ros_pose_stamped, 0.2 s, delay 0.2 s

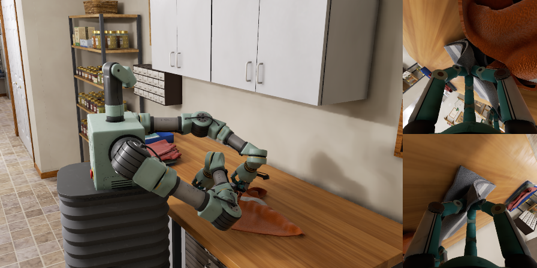R 399 134 53, -3 63 -78, -5 78 63, 3, tips 0 -14 144, 6 5 143, -4 6 142. L 587 133 56, -3 63 -77, 4 -77 -63, 4, tips 0 11 144, 7 -6 143, -8 -6 143. Base. Camera -119 -1343 765, 32 91 -28, 94 -33 1
right_pose: {position: {x: 0.3992, y: 0.1340, z: 0.0533}, orientation: {x: 0.027, y: -0.943, z: -0.332, w: 0.007}}
right_gripper: {position: 0.0034}
right_thumb: {thumb_x: 0.0000, thumb_y: -0.0135, thumb_z: 0.1442}
right_index: {index_x: 0.0063, index_y: 0.0049, index_z: 0.1433}
right_middle: {middle_x: -0.0042, middle_y: 0.0064, middle_z: 0.1420}
left_pose: {position: {x: 0.5869, y: 0.1333, z: 0.0564}, orientation: {x: -0.942, y: -0.027, z: 0.008, w: 0.335}}
left_gripper: {position: 0.0041}
left_thumb: {thumb_x: 0.0000, thumb_y: 0.0106, thumb_z: 0.1435}
left_index: {index_x: 0.0072, index_y: -0.0063, index_z: 0.1431}
left_middle: {middle_x: -0.0078, middle_y: -0.0063, middle_z: 0.1434}
base: {forward: 0.0000, left: 0.0000, turn_left: 0.000}

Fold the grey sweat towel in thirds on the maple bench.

right_pose: {position: {x: 0.3989, y: 0.1332, z: 0.0510}, orientation: {x: 0.026, y: -0.942, z: -0.336, w: 0.010}}
right_gripper: {position: 0.0029}
right_thumb: {thumb_x: 0.0000, thumb_y: 0.0035, thumb_z: 0.1347}
right_index: {index_x: -0.0117, index_y: -0.0070, index_z: 0.1299}
right_middle: {middle_x: 0.0097, middle_y: -0.0059, middle_z: 0.1301}
left_pose: {position: {x: 0.5871, y: 0.1332, z: 0.0539}, orientation: {x: -0.942, y: -0.027, z: 0.008, w: 0.336}}
left_gripper: {position: 0.0029}
left_thumb: {thumb_x: 0.0000, thumb_y: -0.0041, thumb_z: 0.1348}
left_index: {index_x: -0.0108, index_y: 0.0064, index_z: 0.1295}
left_middle: {middle_x: 0.0100, middle_y: 0.0053, middle_z: 0.1299}
